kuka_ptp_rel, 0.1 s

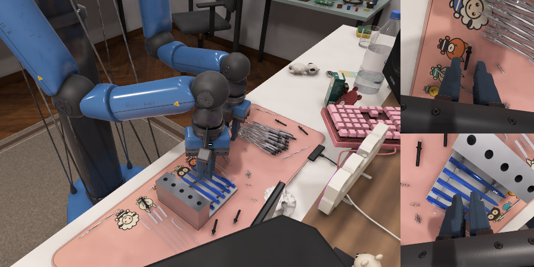R joints -27 17 91 -3 -109 -110, 486 -25 846, 0 -5 -100, -70 -71 4, 12. L joints -5 -4 107 0 -103 -73, 411 185 791, 0 0 -100, 98 21 0, 22. Torso joints 674. Base. Camera 792 -404 1375, -50 58 -64, 76 65 1

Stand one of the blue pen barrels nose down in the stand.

R: PTP_REL {A1 0.34, A2 -0.35, A3 -0.08, A4 -0.04, A5 0.38, A6 -7.98}
R: GRIP(10.3)
